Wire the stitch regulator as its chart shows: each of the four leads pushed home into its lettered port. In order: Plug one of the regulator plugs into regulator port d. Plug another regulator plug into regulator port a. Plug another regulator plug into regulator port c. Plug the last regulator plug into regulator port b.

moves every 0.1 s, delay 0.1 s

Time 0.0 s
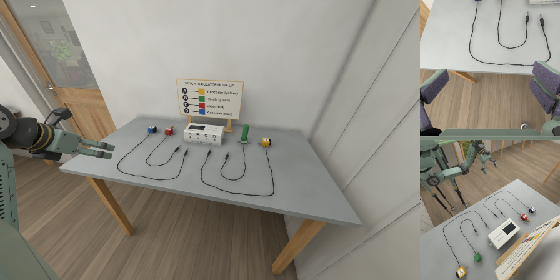C534 R401571340500574568598512487120e418599248

hold
B502503500
B508511500
B515520500
B519525500
B517522500
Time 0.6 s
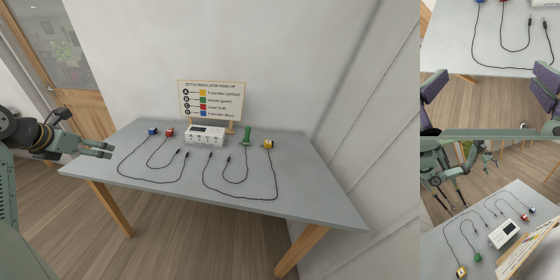C534 R401571340500573568598512488120e419599246

B510513500
hold
hold
hold
hold
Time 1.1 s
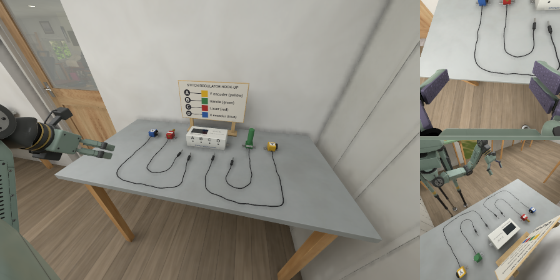C534 R401571340500573568598512488120e418599248

hold
hold
R507500506499500499460e499495498
R516501513499500498460e498489496
R527502521498500498460e497481495
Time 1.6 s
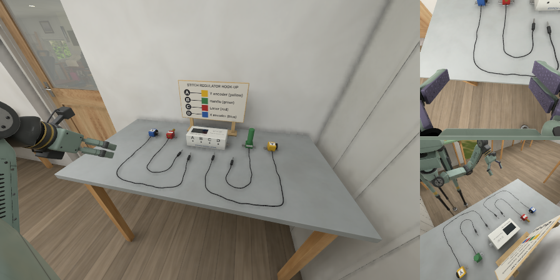C534 R404571342501574567599510487114e417597247

R535504527497500497460e499485508
R544508533496501496460e501491521
R549512537496501495460e503495530
R552515538496500495460e505497534
R552516537496500495460e507500535
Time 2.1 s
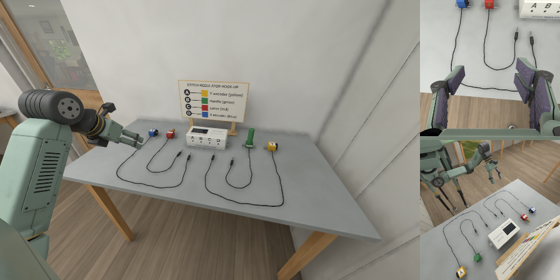C534 R424575357506578562599504487075e418591254

R551519536495500495460
R550522537495501495465
R547524537496501495500
R544526537496500495500
R538527535496500496500
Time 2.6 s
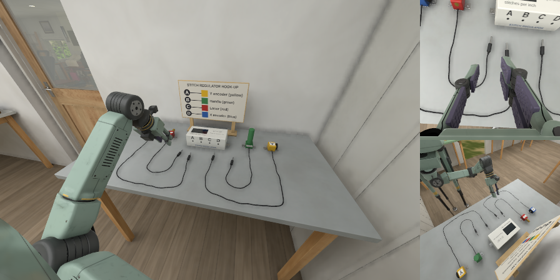C534 R452587379514583555599493487027e424592277

R532527534496500496500
R523525529497500497500
R515522523498500498500
R508516517499500498500
R504511511
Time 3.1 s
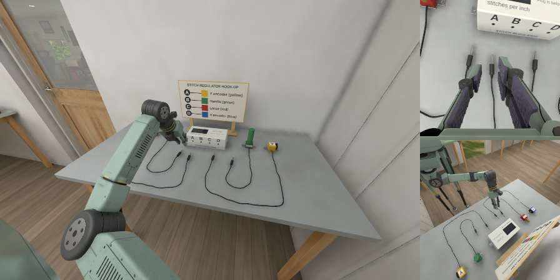C534 R464600393518585549598487487027e430594288

R501505505
hold
hold
hold
hold
R501509499497500500500
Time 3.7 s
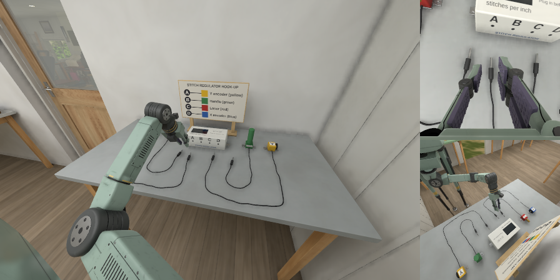C534 R464601394518585550598486487027e431595289

R503518498495500500500
R504524498494501501500
R504525498494501501500
R504525498493501501500
R504526498493501501500e506509506
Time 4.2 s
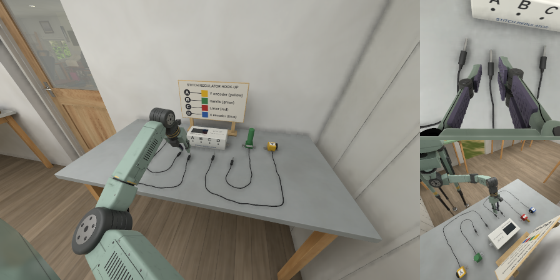C534 R466611393518589542598486487027e432597290

R504525498494501501500
R504524498495501501500
R502519498496501500500
R502513499
R501508500500500500500
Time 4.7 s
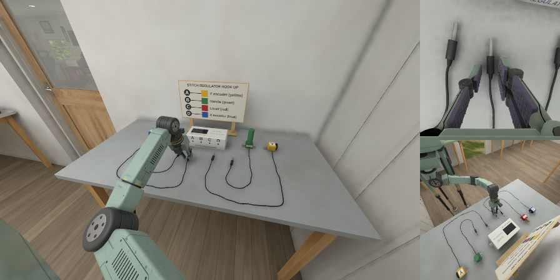C534 R467623392518593533598486487027e434601292

R501504500
hold
R500501500
hold
hold
R500501500500500500474
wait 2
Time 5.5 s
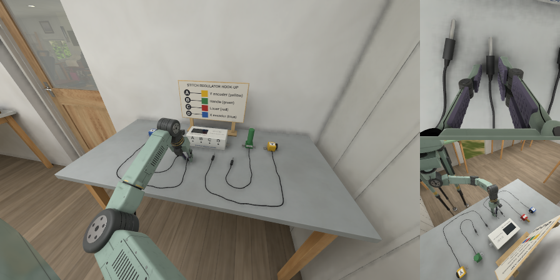C534 R468624392517593533598486487025e434602292

hold
hold
hold
hold
hold
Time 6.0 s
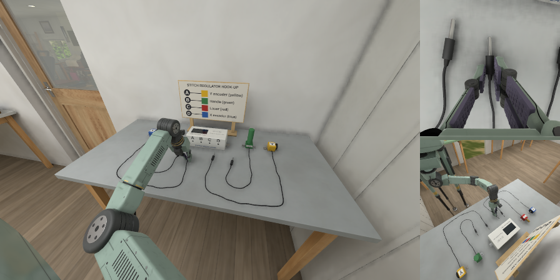C534 R468624392518593533598486487013e434603292

R502497500
R507489500
R519483500
R532482500500502500500
R542486501
R546489502500503500500
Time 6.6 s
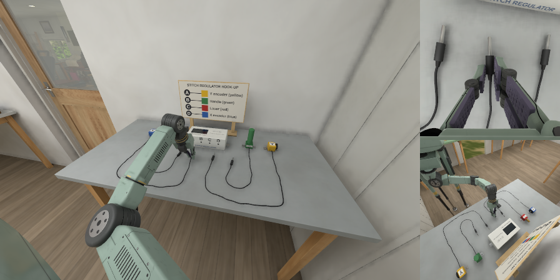C534 R475619392518593533598486486013e436599295

R547493503500503500500
R546495504500503499500
R543497506500503499500
R535499508
R523500508500501500500
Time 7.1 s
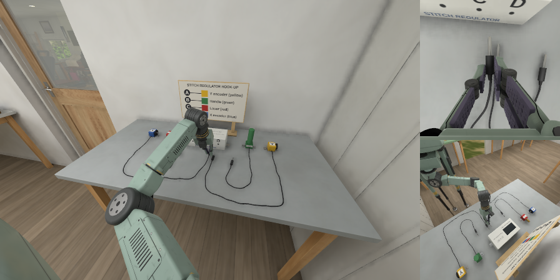C534 R499615394520593532597486481013e444596305

R513500508
R506500506
hold
R500501500501500500500
hold
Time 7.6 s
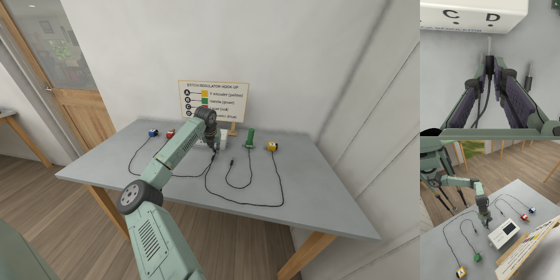C534 R506615397520593532597486480013e448595309

R500500500
hold
R501500503
R502500509500501500500
R503500512
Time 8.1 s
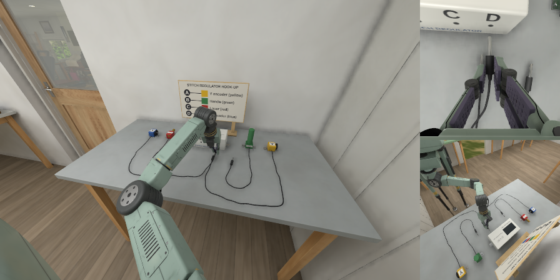C534 R506615398520593532597486480013e448595309

R503500512
R503500512
R503500515
R503500516
R504500517501500500500
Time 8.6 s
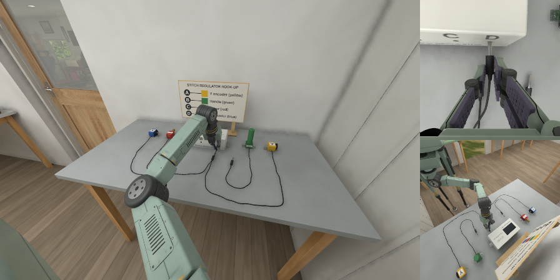C534 R507615405520593532597486479013e453593313

R503500515
R503500514
R502500510
hold
hold
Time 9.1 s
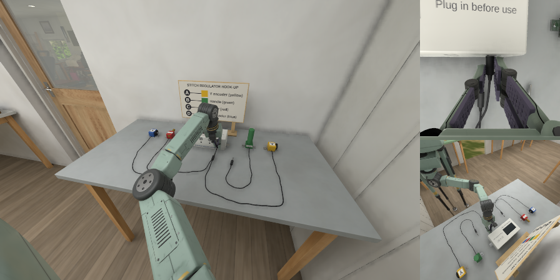C534 R508616410520593531597486479013e457590316

R501500502
R500500499
hold
R500499499
R500499499
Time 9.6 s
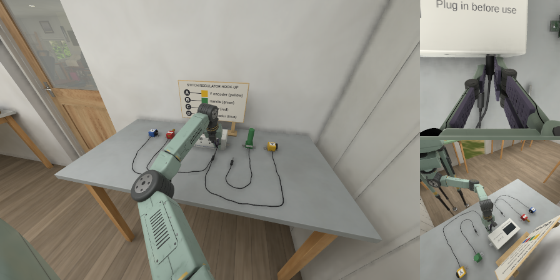C534 R508616409520592532597486479013e456591315

hold
R500499499500500500513
hold
hold
hold
hold
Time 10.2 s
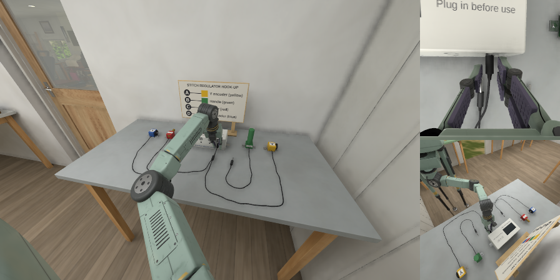C534 R508615409520592532597486479026e455591315

hold
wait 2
R499492496e498500498
R497482490500501500500e495498496
R493473482501501500500
R489471474502501499500
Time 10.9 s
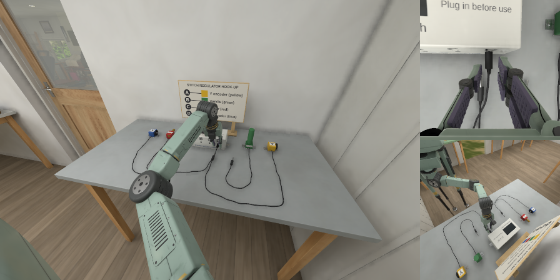C534 R507611406520592533597486478026e455591314

R485478467502501499500
R482489465502501499500
R482505466502502499500
R484519471502502499500
R490525483
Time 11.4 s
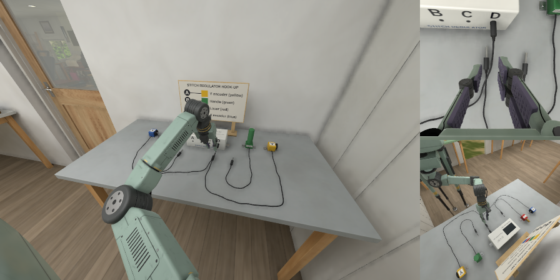C534 R499605389522590537596486476026e442593304

R496523494501501500500
R499514499
R500506500
hold
R500500500
R502500500499500500500
